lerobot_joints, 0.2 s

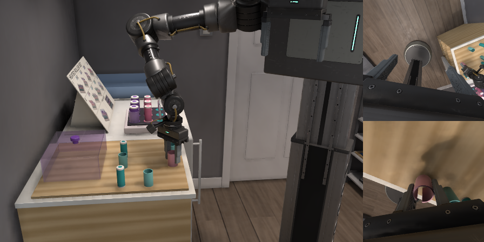R joints 70 69 -117 120 -51 -28 145, 298 -426 37, 0 0 -100, -22 -98 0, 38. L joints 145 -5 -125 97 -42 50 -163, 457 -7 480, 0 0 -100, 0 -100 0, 110. Torso joints 892. Base. Camera 1235 196 622, -79 -49 -37, -53 85 0
{"right_j1.pos": 69.7, "right_j2.pos": 69.1, "right_j3.pos": -117.0, "right_j4.pos": 119.8, "right_j5.pos": -51.0, "right_j6.pos": -27.7, "right_j7.pos": 145.1, "right_grip.pos": 34, "left_j1.pos": 145.3, "left_j2.pos": -5.0, "left_j3.pos": -125.0, "left_j4.pos": 96.9, "left_j5.pos": -41.5, "left_j6.pos": 50.1, "left_j7.pos": -163.2, "left_grip.pos": 100, "t1.pos": 892.2, "forward.pos": 0.0, "left.pos": 0.0, "turn_left.pos": 0.0}

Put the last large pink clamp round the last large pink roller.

{"right_j1.pos": 71.3, "right_j2.pos": 70.2, "right_j3.pos": -116.5, "right_j4.pos": 121.8, "right_j5.pos": -53.3, "right_j6.pos": -27.3, "right_j7.pos": 146.4, "right_grip.pos": 0, "left_j1.pos": 145.3, "left_j2.pos": -5.0, "left_j3.pos": -124.9, "left_j4.pos": 97.0, "left_j5.pos": -41.5, "left_j6.pos": 50.1, "left_j7.pos": -163.2, "left_grip.pos": 100, "t1.pos": 892.4, "forward.pos": 0.0, "left.pos": 0.0, "turn_left.pos": 0.0}
